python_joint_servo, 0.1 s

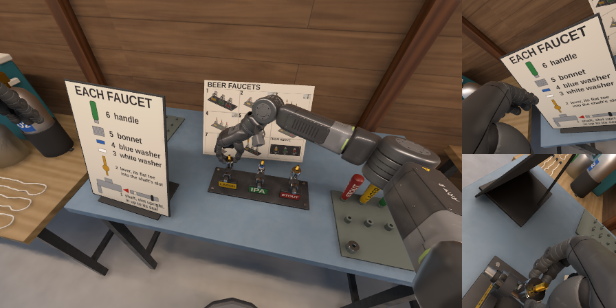R joints 70 34 -73 82 91 -61 -30, 522 -84 128, -1 -1 -100, 31 95 -1, 20, tips 14 30 124, 24 66 125, 5 64 124, -10 40 62, -21 39 56. L joints 88 61 -36 127 86 -115 57, 341 270 424, 0 0 -100, -100 0 0, 96, tips 15 12 123, 21 -106 124, 4 -106 125, -13 -107 122, -28 -104 102. Torso joints 385. Base. Head -9 45. Camera 72 -13 619, 69 -11 -71, -16 -99 0
right.servo_j([1.226, 0.586, -1.280, 1.431, 1.581, -1.059, -0.531])
right.gripper.move(0.020)
right.move_thumb(0.014, 0.030, 0.124)
right.move_index(0.024, 0.066, 0.125)
right.move_middle(0.005, 0.064, 0.124)
right.move_ring(-0.010, 0.040, 0.062)
right.move_little(-0.021, 0.039, 0.056)
left.servo_j([1.537, 1.067, -0.630, 2.224, 1.509, -2.008, 0.997])
left.gripper.move(0.096)
left.move_thumb(0.015, 0.012, 0.123)
left.move_index(0.021, -0.106, 0.124)
left.move_middle(0.004, -0.106, 0.125)
left.move_ring(-0.013, -0.107, 0.122)
left.move_little(-0.028, -0.104, 0.102)
torso.move(0.385)
base.move(0.000, 0.000, 0.000)
head.move(-0.163, 0.794)

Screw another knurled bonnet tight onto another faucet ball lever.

right.servo_j([1.181, 0.623, -1.264, 1.612, 1.193, -1.017, 0.108])
right.gripper.move(0.005)
right.move_thumb(0.018, 0.050, 0.117)
right.move_index(0.022, 0.056, 0.122)
right.move_middle(0.005, 0.055, 0.121)
right.move_ring(-0.010, 0.040, 0.059)
right.move_little(-0.020, 0.039, 0.054)
left.servo_j([1.536, 1.066, -0.632, 2.223, 1.506, -2.006, 0.995])
